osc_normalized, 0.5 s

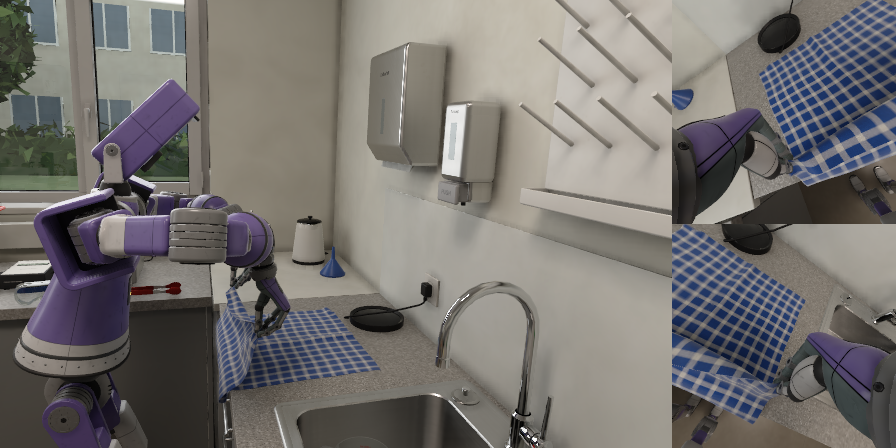R 355 -167 1054, -43 3 -90, 90 -7 -44, 0, tips 14 43 124, 22 49 125, 7 51 126, -12 47 122. L 325 243 1034, -41 -6 -91, -90 -13 41, 0, tips 13 -39 125, 20 -51 126, 4 -52 125, -12 -47 122. Camera 220 -1231 1524, 28 94 -19, 96 -28 4

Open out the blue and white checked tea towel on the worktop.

[0.304, -0.002, -0.269, 0.003, 0.033, -0.096, 1.00, 0.000, 0.000, 0.000, 0.000, 0.000, 0.000, 0.000, 0.000, 0.000, 0.000, 0.000, 0.000, 0.245, 0.002, -0.218, 0.007, 0.001, 0.169, 1.00, 0.000, 0.000, 0.000, 0.000, 0.000, 0.000, 0.000, 0.000, 0.000, 0.000, 0.000, 0.000]
